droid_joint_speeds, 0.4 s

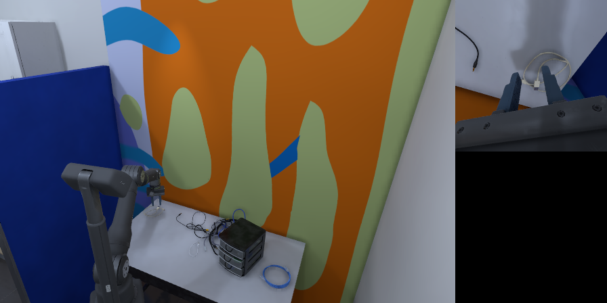R joints 23 59 55 0 66 -17, 661 -274 112, 0 0 -100, 12 99 0, 36. Camera -946 -96 1227, 84 -35 -42, -37 -93 4

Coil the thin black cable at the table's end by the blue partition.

[0.14, -0.08, 0.09, 0.00, -0.02, 1.77, 0.67]
